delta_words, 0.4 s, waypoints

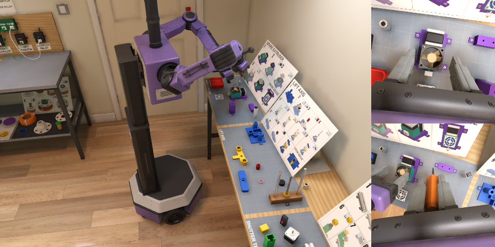R 288 885 1456, 38 89 25, 56 0 -83, 20. L 257 1015 1590, 49 87 5, 11 0 -99, 63. Base. Camera 1119, -3 64 77, 100 5 0

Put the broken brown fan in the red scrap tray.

R right 0 close 20 L right 12 down 38 away 1 tipaway 0 B500500500
